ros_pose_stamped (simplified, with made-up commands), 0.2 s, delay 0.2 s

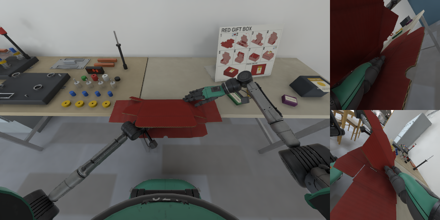R 516 -201 810, 1 19 -98, 8 98 19, 33, tips 57 103 76, 26 148 91, 4 153 102, -17 141 102, -39 121 88. L 453 0 748, 31 -30 -90, -64 64 -44, 29, tips 55 -104 75, 27 -143 97, 4 -153 103, -18 -144 99, -40 -123 85. Base. Head 0 45. Camera 136 0 1276, 61 0 -80, 0 -100 0
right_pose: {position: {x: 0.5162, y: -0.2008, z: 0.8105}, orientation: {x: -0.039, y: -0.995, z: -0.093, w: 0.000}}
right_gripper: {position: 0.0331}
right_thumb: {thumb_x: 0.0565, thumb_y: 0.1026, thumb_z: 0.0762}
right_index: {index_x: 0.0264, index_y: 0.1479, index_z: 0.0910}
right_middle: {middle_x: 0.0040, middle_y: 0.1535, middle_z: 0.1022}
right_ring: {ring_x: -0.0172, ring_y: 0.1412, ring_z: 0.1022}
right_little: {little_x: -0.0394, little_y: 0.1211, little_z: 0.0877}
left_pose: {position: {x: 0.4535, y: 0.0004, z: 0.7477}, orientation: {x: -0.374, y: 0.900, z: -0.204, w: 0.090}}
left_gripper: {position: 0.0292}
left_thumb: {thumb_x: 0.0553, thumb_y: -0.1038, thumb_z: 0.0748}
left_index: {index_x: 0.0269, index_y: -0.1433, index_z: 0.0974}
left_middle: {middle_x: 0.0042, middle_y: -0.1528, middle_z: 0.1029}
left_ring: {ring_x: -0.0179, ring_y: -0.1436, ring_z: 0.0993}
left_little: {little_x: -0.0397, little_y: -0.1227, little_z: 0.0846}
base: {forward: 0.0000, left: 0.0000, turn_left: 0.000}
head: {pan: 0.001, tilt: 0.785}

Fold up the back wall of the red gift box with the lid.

right_pose: {position: {x: 0.5155, y: -0.2006, z: 0.7929}, orientation: {x: -0.038, y: -0.997, z: -0.069, w: -0.001}}
right_gripper: {position: 0.0181}
right_thumb: {thumb_x: 0.0557, thumb_y: 0.1025, thumb_z: 0.0761}
right_index: {index_x: 0.0286, index_y: 0.1328, index_z: 0.1072}
right_middle: {middle_x: 0.0041, middle_y: 0.1535, middle_z: 0.1023}
right_ring: {ring_x: -0.0172, ring_y: 0.1450, ring_z: 0.0973}
right_little: {little_x: -0.0397, little_y: 0.1226, little_z: 0.0852}
left_pose: {position: {x: 0.4534, y: 0.0026, z: 0.7379}, orientation: {x: -0.379, y: 0.903, z: -0.186, w: 0.076}}
left_gripper: {position: 0.0144}
left_thumb: {thumb_x: 0.0546, thumb_y: -0.1039, thumb_z: 0.0750}
left_index: {index_x: 0.0269, index_y: -0.1409, index_z: 0.0991}
left_middle: {middle_x: 0.0015, middle_y: -0.1464, middle_z: 0.1095}
left_ring: {ring_x: -0.0178, ring_y: -0.1417, ring_z: 0.0992}
left_little: {little_x: -0.0397, little_y: -0.1231, little_z: 0.0843}
